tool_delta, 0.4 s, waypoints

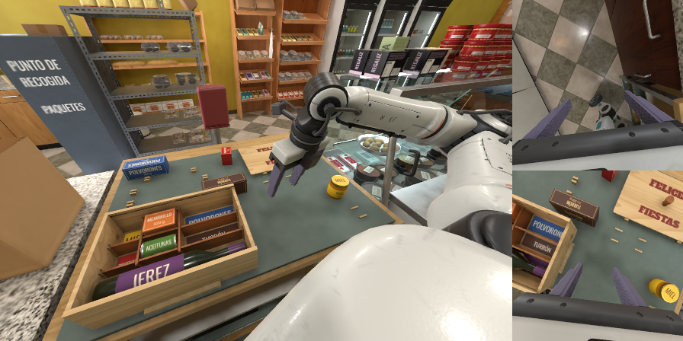R 75 330 352, -15 97 20, 82 1 57, 72. L -452 382 -273, 0 100 0, -18 0 98, 128. Base. Head -40 38. Camera 475, 0 62 79, 100 0 0

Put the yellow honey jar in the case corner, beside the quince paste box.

R466645493503512488500 L500500500500500500500 B500500500
